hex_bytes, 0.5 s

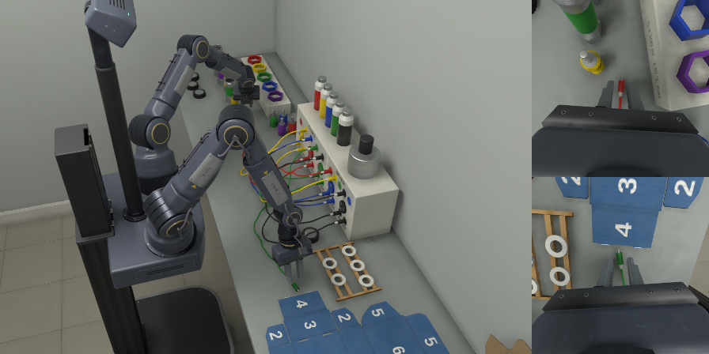R 88 1249 1009, 11 97 -23, -90 0 -45, 24. L -82 1247 1966, -2 88 47, 100 0 4, 23. Base. Camera 1301, 0 65 76, 100 0 0

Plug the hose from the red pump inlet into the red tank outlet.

819806819800800800C7E800800800800800800C94800800800
